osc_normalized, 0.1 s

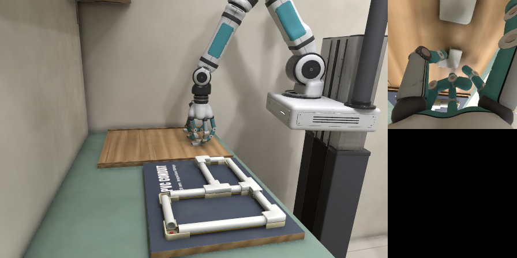R 450 -2 42, 0 0 -100, -85 52 0, 46, tips 0 -31 147, 111 -36 130, 18 25 147, -18 25 146, 20 6 93. Base. Camera 468 1035 387, 1 -96 -28, -100 -1 3

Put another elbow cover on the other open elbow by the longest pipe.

[0.001, 0.001, -0.028, 0.000, 0.000, 0.000, 0.42, 0.000, 0.000, 0.000, 0.000, 0.000, 0.000, 0.000, 0.000, 0.000, 0.000, 0.000, 0.000, 0.000, 0.000, 0.000, 0.000, 0.000, 0.000]
